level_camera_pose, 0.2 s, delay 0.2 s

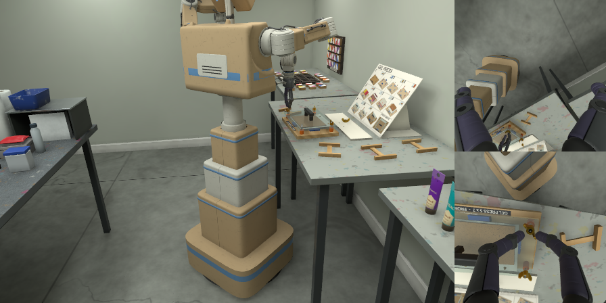R 299 496 1724, 0 100 0, -15 0 99, 18, tips 0 -18 145, 0 17 146. L -46 282 2169, 0 100 0, 54 0 84, 126, tips 0 101 127, 0 -103 129. Base. Camera 1412, -2 40 92, 100 6 0
R575624681500600500485500599018t500500500i500500500 L488570792500600500554500584126t500500500i500500500 B500500500

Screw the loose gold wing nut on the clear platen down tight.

R575624681500600500417500556020t500499500i500502500 Lt500501499
